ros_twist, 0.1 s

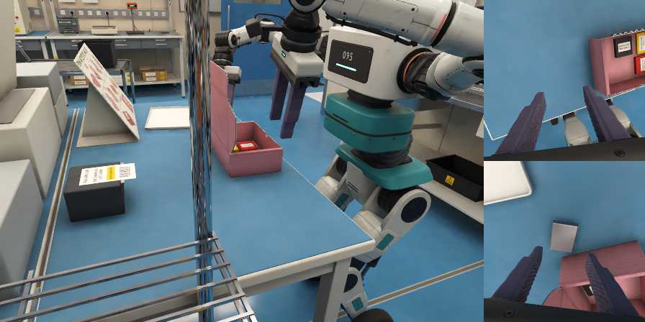R 499 -189 78, 22 39 -89, -87 49 0, 64. L 465 252 202, -1 -26 -97, -3 -96 26, 56. Base. Camera 746 837 431, -28 -85 -45, -95 30 3

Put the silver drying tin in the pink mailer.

right_twist: {linear: {x: 0.004, y: 0.006, z: -0.018}, angular: {x: 0.01, y: 0.02, z: -0.02}}
right_gripper: {position: 0.064}
left_twist: {linear: {x: 0.000, y: 0.000, z: 0.000}, angular: {x: 0.00, y: 0.00, z: 0.00}}
left_gripper: {position: 0.056}
cmd_vel: {linear: {x: 0.000, y: 0.000}, angular: {z: 0.00}}
